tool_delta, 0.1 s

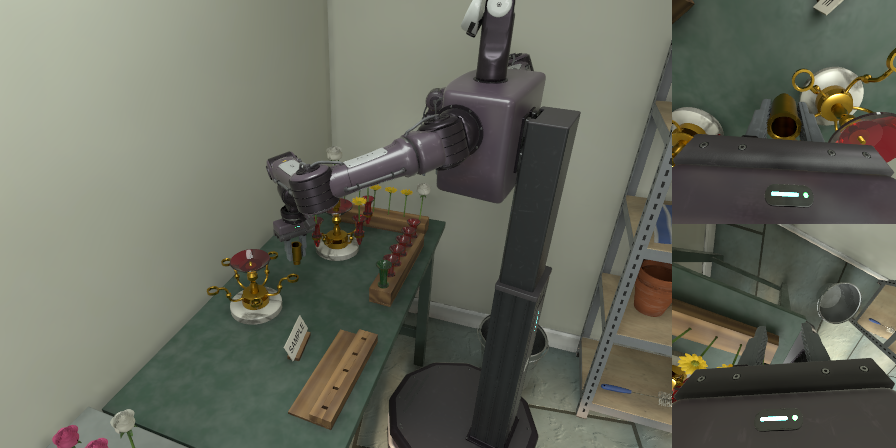R 348 793 1731, 0 100 0, 100 0 8, 44. L -139 803 1193, 0 100 0, -85 0 -52, 33. Base. Camera 984, -1 51 86, 100 3 0

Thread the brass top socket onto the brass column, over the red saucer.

R500500500 L486538465500500474491 B500500500
